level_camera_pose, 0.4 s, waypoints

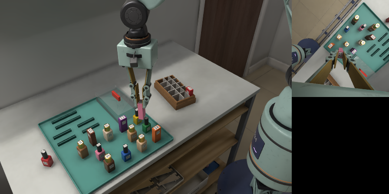R -31 641 743, 2 100 -9, -96 4 29, 19. Base. Camera 827, -1 64 77, 100 2 0
R492660436502600491404504529019 B500500500

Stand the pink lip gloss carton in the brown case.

R517660466505599491401504491014
